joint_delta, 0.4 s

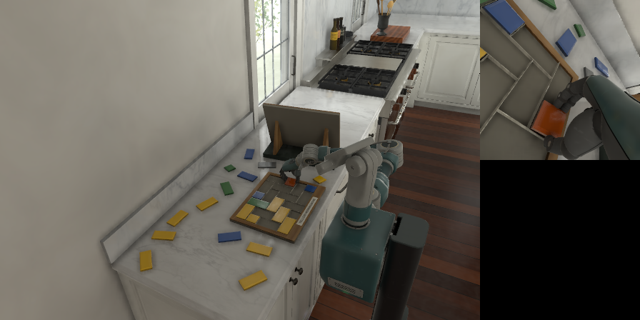R joints 83 95 -94 107 -118 47 -160, 466 -498 36, 0 -23 -97, 100 -1 0, 42, tips 15 17 125, 23 74 125, 6 74 125, -10 43 56, -22 42 51. Torso joints 710. Base. Camera -98 814 1110, 45 -70 -55, -86 -51 -6

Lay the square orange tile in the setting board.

R498499499502496498504485t500508499i500497500m500497499r500500500l501499501 B500500500
